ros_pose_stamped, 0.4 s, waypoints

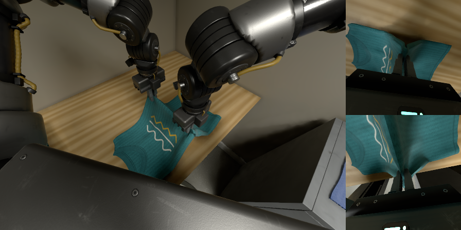R 336 17 958, 1 0 -100, 83 -55 0, 7. L 448 190 956, 0 0 -100, 84 -55 0, 7. Base. Head 14 54. Camera 120 18 1329, 56 14 -81, 25 -97 0
right_pose: {position: {x: 0.3364, y: 0.0169, z: 0.9580}, orientation: {x: -0.881, y: -0.473, z: -0.004, w: 0.000}}
right_gripper: {position: 0.0074}
left_pose: {position: {x: 0.4482, y: 0.1898, z: 0.9564}, orientation: {x: -0.879, y: -0.477, z: -0.001, w: 0.001}}
left_gripper: {position: 0.0075}
base: {forward: 0.0000, left: 0.0000, turn_left: 0.000}
head: {pan: 0.251, tilt: 0.950}

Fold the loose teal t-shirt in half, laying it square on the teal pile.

right_pose: {position: {x: 0.3363, y: 0.0173, z: 0.9711}, orientation: {x: -0.881, y: -0.473, z: -0.003, w: 0.000}}
right_gripper: {position: 0.0051}
left_pose: {position: {x: 0.4486, y: 0.1900, z: 0.9703}, orientation: {x: -0.879, y: -0.477, z: 0.000, w: 0.002}}
left_gripper: {position: 0.0049}
base: {forward: 0.0000, left: 0.0000, turn_left: -0.001}
